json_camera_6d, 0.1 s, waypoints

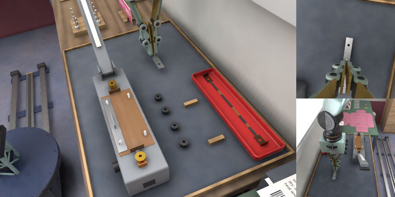R 10 -157 709, 11 68 72, 93 -32 16, 2. Camera 1245, -11 -68 -72
{"arm": {"position": [0.010, -0.157, 0.709], "rotation": [-0.340, -0.655, 0.675, 0.934, -0.320, 0.160], "gripper": 0.002}}

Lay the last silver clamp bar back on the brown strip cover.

{"arm": {"position": [0.006, -0.183, 0.679], "rotation": [-0.335, -0.660, 0.673, 0.937, -0.310, 0.162], "gripper": 0.000}}
